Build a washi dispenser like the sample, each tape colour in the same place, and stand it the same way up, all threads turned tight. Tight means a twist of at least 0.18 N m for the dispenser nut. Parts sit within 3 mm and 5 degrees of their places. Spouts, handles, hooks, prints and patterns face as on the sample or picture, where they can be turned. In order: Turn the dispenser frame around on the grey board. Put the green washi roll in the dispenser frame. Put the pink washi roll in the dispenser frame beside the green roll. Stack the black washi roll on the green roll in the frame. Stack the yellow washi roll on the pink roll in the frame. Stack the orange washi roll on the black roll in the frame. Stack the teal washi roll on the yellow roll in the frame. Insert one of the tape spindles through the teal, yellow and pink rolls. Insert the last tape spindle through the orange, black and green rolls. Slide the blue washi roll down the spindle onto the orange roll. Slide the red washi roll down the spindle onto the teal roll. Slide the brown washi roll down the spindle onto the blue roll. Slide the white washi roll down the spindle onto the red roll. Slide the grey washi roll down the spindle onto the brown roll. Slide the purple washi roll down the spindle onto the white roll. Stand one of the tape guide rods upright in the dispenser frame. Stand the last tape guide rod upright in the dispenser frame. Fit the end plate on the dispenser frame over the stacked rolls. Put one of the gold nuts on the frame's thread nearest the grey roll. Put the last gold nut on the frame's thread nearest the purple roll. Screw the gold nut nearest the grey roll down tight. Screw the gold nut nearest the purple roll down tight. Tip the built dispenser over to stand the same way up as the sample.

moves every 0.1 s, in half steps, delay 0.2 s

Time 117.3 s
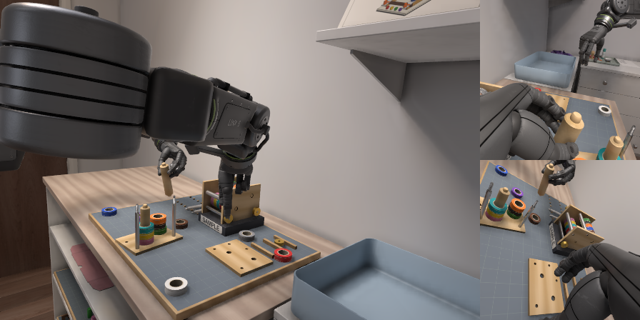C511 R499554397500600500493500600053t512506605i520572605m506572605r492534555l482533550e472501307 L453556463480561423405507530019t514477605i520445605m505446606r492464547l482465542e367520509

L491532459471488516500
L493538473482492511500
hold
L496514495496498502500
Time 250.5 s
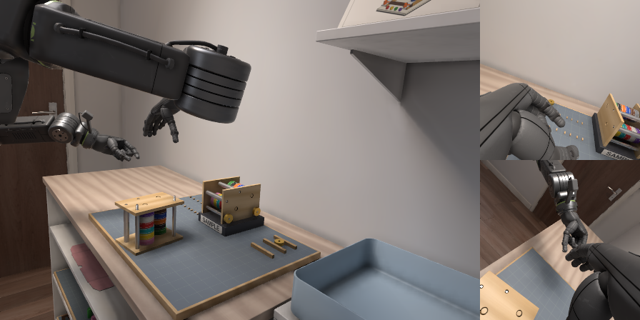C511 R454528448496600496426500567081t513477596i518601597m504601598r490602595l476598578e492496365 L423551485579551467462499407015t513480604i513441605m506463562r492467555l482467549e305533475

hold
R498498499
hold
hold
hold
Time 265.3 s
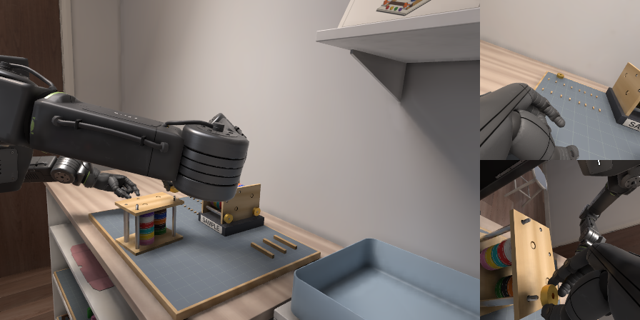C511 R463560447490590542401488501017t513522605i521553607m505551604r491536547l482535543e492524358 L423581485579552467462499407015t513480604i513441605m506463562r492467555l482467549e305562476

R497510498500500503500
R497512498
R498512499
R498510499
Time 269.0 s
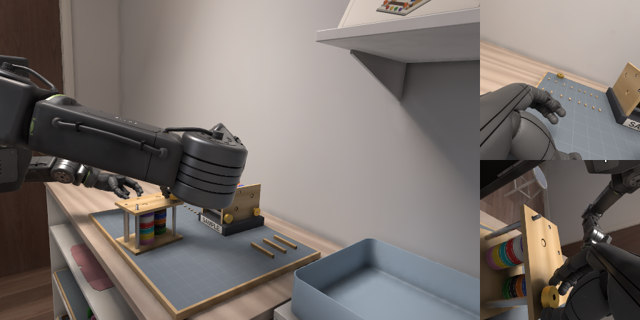C511 R463566447488590542401487501025t512517604i520556606m505554604r491536547l482535543e492527358 L423581485579552467462499407042t513487604i520432606m505433605r492467555l482467549e305562476

Rt501500500i500504499r500499504l500499504 Lt500501500i500501500
Rt500502500r500500503 Lt500498500i500505500m500504500
Rm500501500r500500503l500500503 Lt500499500i500502500m500502500
hold
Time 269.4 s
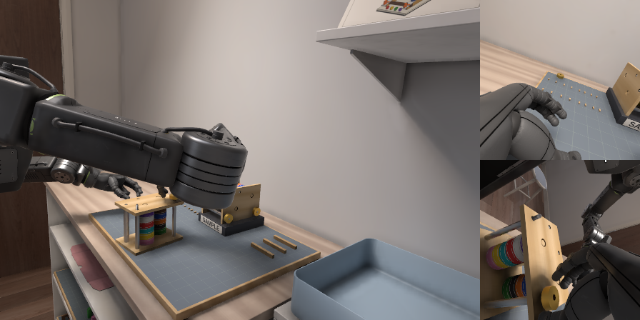C511 R463566447488590542401487501036t513514604i520563605m505562605r492534552l482533547e492527358 L423581485579552467462499407040t512486604i520434606m505434605r492466555l482467549e305562476

Rr500500502 Lt500494499i500503499m500503499r500500499l501500499
R500498497l501500501 L500498500t500499500i500502500m500501500r500501500l500500501
R500484497r500500501 L507498507502502504500t500495500i500504500m500503500r500500499l500500499
R501464496498502499500 L517498517506504509500t500503500i500500501m500500501r500500501l500500501
R508442489496510502500l500499501e506466485 L539498535511506518500t500503500i500499500
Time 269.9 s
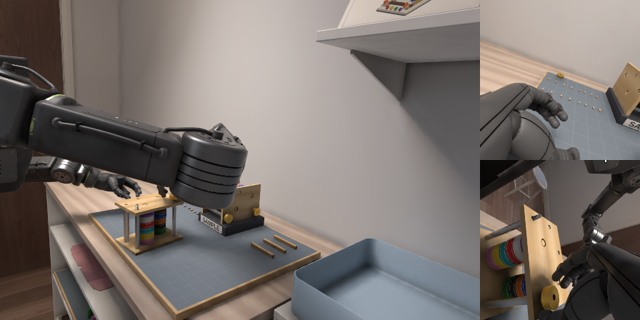C511 R463565447488590542401487501035t513515604i520563605m505563605r492534555l482534549e492527357 L424581485579552467462499407033t513482604i520437605m505437605r492466555l482467550e305562476

R516430477493518503500e506460472 L557496554517510527500i500499500m500499500
R526444464491530506500 L574494571521512535500
R531466454488538506500 L583492580525514540500
R537484445487544508500 L585492584527514542500
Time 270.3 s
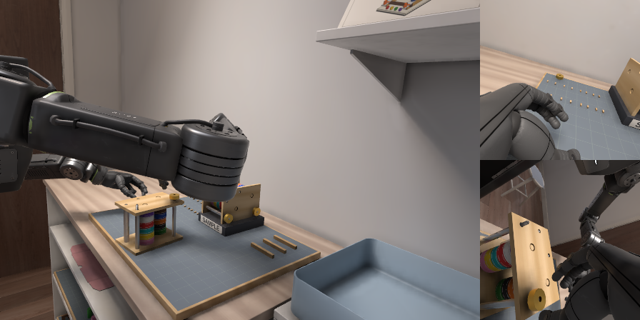C511 R464557445490591540401486507035t513515604i520563605m505563605r492534555l482533550e493521354 L430581491572561468459501409035t512484604i520437606m505437605r492466556l482467550e315561487

R538494441485546507500 L588490583527514544500
R538496441485546507500 L588490583527514544500
R538498441485548507500 L589490585528516543500
R540498442485548507500 L589492585528516543500
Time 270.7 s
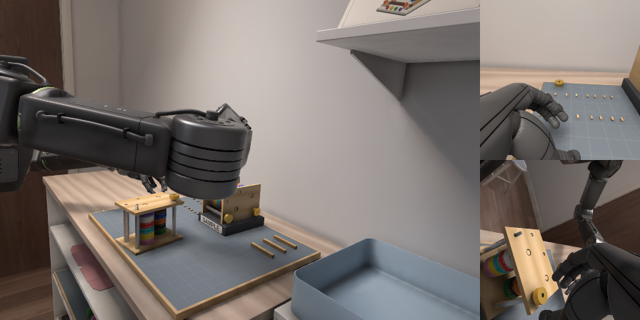C511 R470554436496594535406484531035t513515604i520563605m505563605r492534555l482533550e491519341 L443581504554580473452503412035t512485604i520437606m505437605r492466556l482467550e335557497

R540498442485548507500 L591492583527516542500
R538498444485546507500 L591494583527514542500
R538498444485546507500 L591494583527514542500
R538498444485546507500 L587498581527514542500
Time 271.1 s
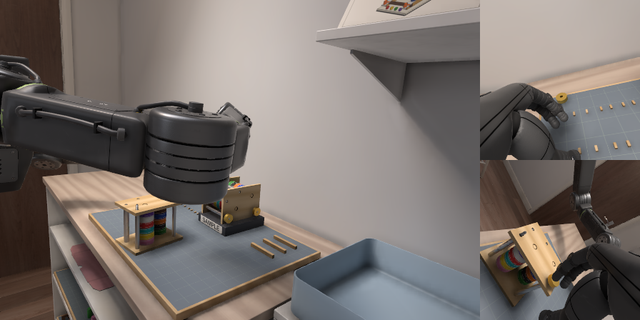C511 R477554427501596528419484556035t513515604i520563605m505563605r492534555l482533550e487516330 L457581518531593482443503418035t512485604i520437606m505437605r492466556l482467550e357551501

R538498444485548507500 L584504576526512539500
R538498444485548507500 L567522561524510532500
R538498444485548507500 L549538545518508523500
R538498444485548507500 L527538527512504514500
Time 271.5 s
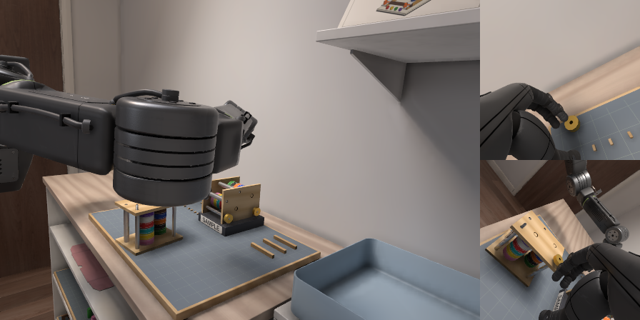C511 R484554418503598520436487576035t513515604i520563605m505563605r492534555l482533550e482513320 L470581531508599493437500423035t512485604i520437606m505437605r492466556l482467550e380542499

R538498444485546507500
R540498445485546507500
R540498445485546507500
R539498447485546507500
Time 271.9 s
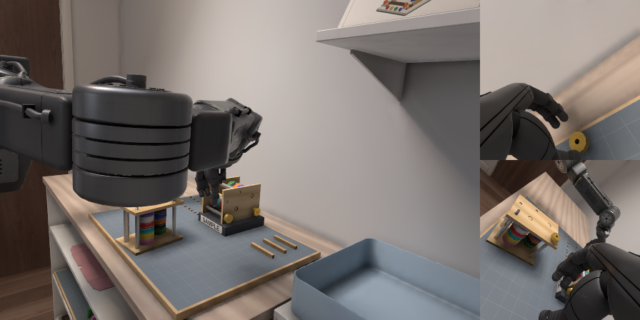C511 R490554409503599511459491591035t513515604i520563605m505563605r492534555l482533550e477511313 L475586536500600499435499424035t512485604i520437606m505437605r492466556l482467550e388539495

R538498448486544505500
R529498457489536505500
R520498470490526503500
R510498483494516501500
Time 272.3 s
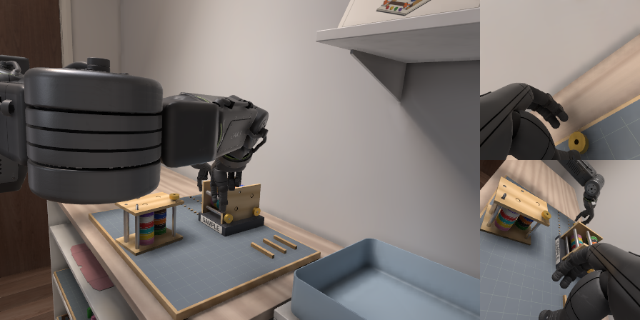C511 R497554400501600503483497598035t513515604i520563605m505563605r492534555l482533550e473509308 L475587536500600500435500424035t512485604i520437606m505437605r492466556l482467550e388540495

hold
hold
R498498499
hold
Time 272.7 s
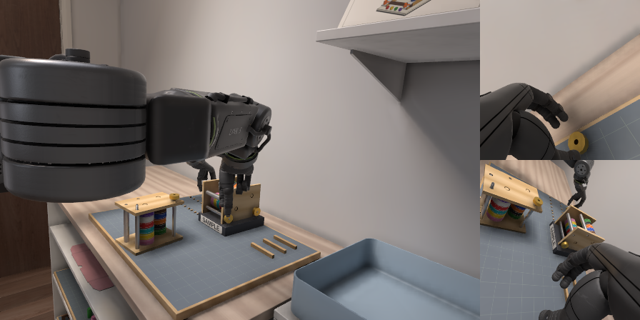C511 R499554397500600500492500600035t513515604i520563605m505563605r492534555l482533550e472508307 L475587536500600500435500424035t512485604i520437606m505437605r492466556l482467550e388540495

hold
hold
hold
R496498502 L496498502
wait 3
R496498499 L496508499
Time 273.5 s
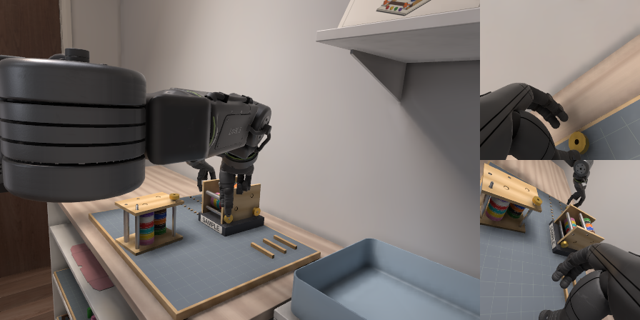C511 R499554397500600500492500600035t513515604i520563605m505563605r492534555l482533550e472508307 L475587536500600500435500424035t512485604i520437606m505437605r492466556l482467550e388540495

L494518498
L494532498
L494538498
L497534498
L497524498
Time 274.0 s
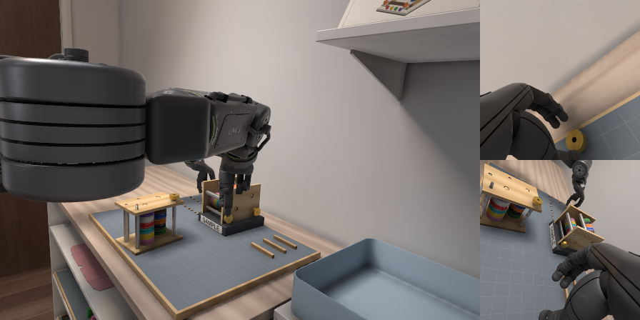C511 R499554397500600500492500600035t513515604i520563605m505563605r492534555l482533550e472508307 L475590536500600500435500424035t512485604i520437606m505437605r492466556l482467550e388541494

hold
hold
hold
hold
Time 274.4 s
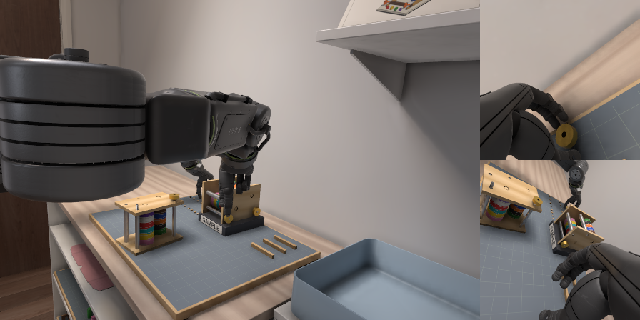C511 R499554397500600500492500600035t513515604i520563605m505563605r492534555l482533550e472508307 L475594536500600500435500424035t512485604i520437606m505437605r492466556l482467550e388542493

Lt500498500i500504500m500503500
Lt500495500i500506500m500505500
Li500506500m500505500
Lt500496500m500505500
Lt500497500i500500499m500505500
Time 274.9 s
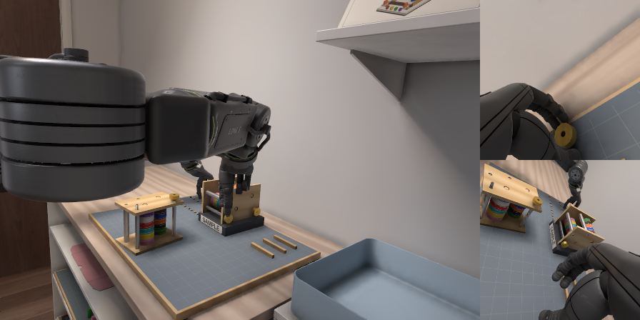C511 R499554397500600500492500600035t513515604i520563605m505563605r492534555l482533550e472508307 L475594536500600500435500424029t513482604i520441606m505440605r492466556l482467550e388542493

Lt500497501i500499500m500505500
Lt500497500m500505500
Lt500499500i500501500m500501500
Lt500494498i499504499m500503498r500500499l500500499
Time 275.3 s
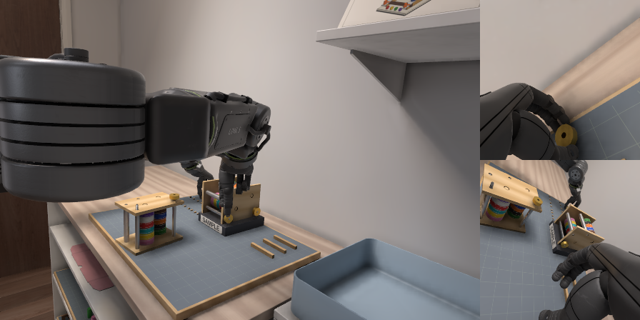C511 R499554397500600500492500600035t513515604i520563605m505563605r492534555l482533550e472508307 L475594536500600500435500424023t513479605i520442605m505445606r492466556l482467550e388542493

Lt501490497i499506498m500505497r500500497l501500498
Lt501489497
L497488498501502498500t500489497i500505499m500507498l501500498
L494474491501504498500t500492498i500503500m500506498r500500498l501500498
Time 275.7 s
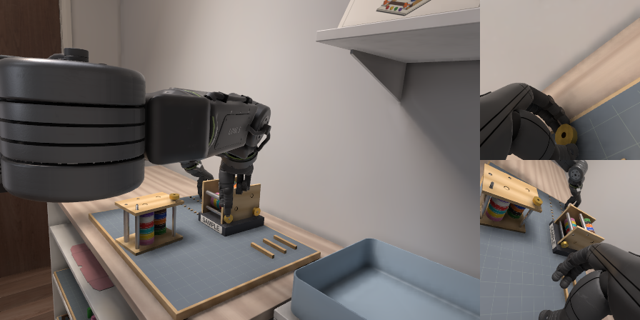C511 R499554397500600500492500600035t513515604i520563605m505563605r492534555l482533550e472508307 L475594536500600500435500424019t513477604i519445605m505445605r492466554l482467549e388542493

L490454473500510500500t500494499i500502500m500505499r500500498l500500498e469494522
L482436450500518500500r500500498l500500498e457496533
L476422424500528500500t500493498m500505498r499500498l500500498e443496538
L471414404500536500500t500491498i499503499m500506498r499500498
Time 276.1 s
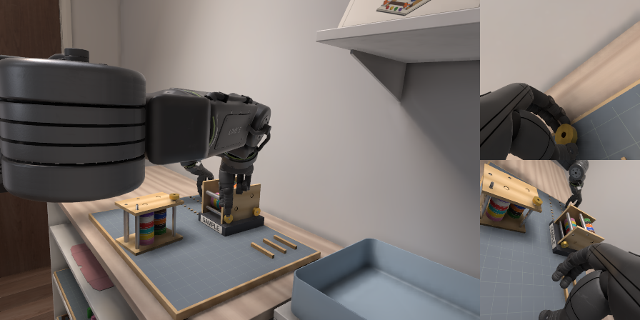C511 R499554397500600500492500600035t513515604i520563605m505563605r492534555l482533550e472508307 L474590534500600500433500426019t513477604i520445605m505445605r492466552l483467546e384542496

L466410394500540500500t500490497i499504499r500500498l500499498
L467408389499542502500t500489497m500506497r500499498e454476533
L467406389499542502500t500488497i500505499m500507497e462450539
L466408387499542502500t500489497r500499499l500499499e467428543
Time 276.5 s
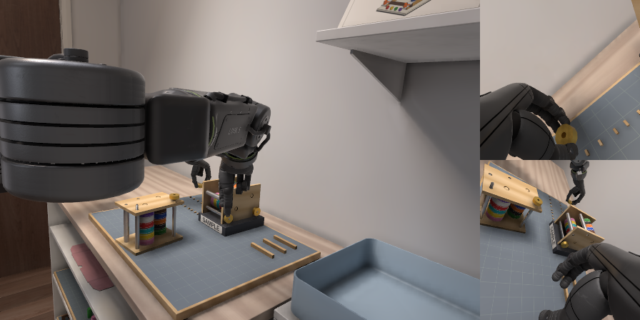C511 R499554397500600500492500600035t513515604i520563605m505563605r492534555l482533550e472508307 L470577520501600501420501440019t513477604i519445605m505446606r492466549l482467544e375541502

L465414385499542502500r500499499e472414542
L463422381499544502500e476406537
L460440375496546502500e483420527
L459460369496548502500e488448516
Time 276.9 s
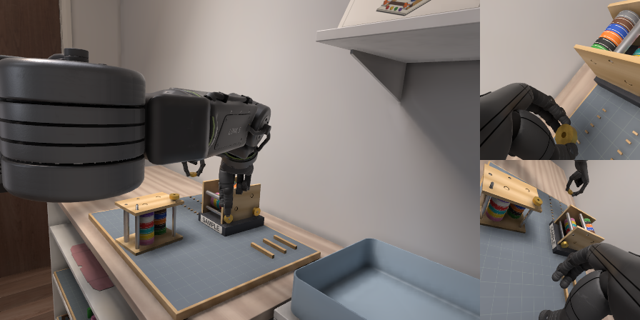C511 R499554397500600500492500600035t513515604i520563605m505563605r492534555l482533550e472508307 L466563502501600502409502459019t513477604i520446605m506446605r492465548l482466543e370529508

L459480366496550502500e495476506
L460490365499550502500
L460496365499552502500
L460498365499552502500
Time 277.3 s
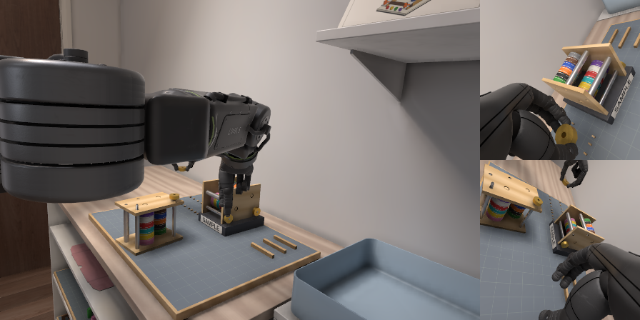C511 R499554397500600500492500600035t513515604i520563605m505563605r492534555l482533550e472508307 L460557482500600501401501484019t513477604i520446605m506446605r492465548l482466543e369523510

L459500362499552502500
L459500362497552500500
L459500362497552500500
L460498365497550500500e546500481
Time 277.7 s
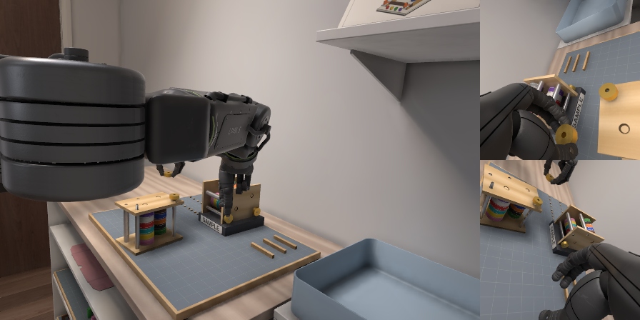C511 R499554397500600500492500600035t513515604i520563605m505563605r492534555l482533550e472508307 L454556461500600501401500511019t513477604i520446605m506446605r492465548l482466543e372524509

L462498369500548500500e553480482
L463502377500546500500e554476480
L468520400500538500500e545492478
L477534426497528500500e531512481
